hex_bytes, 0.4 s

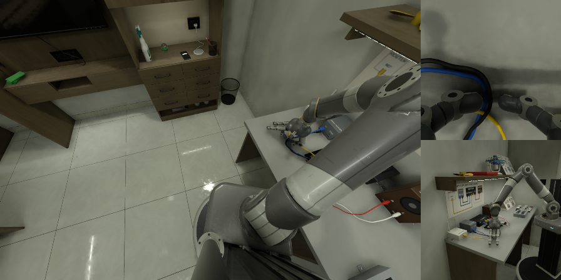R 465 728 440, -3 100 3, -64 -4 77, 19, tips 0 -22 158, 30 125 157, 0 20 160, -30 122 160. Base. Camera 742, 0 86 51, 100 0 0

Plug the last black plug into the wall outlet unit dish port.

800800800800800800F6A8008278018008008008007BA801800800800800800800
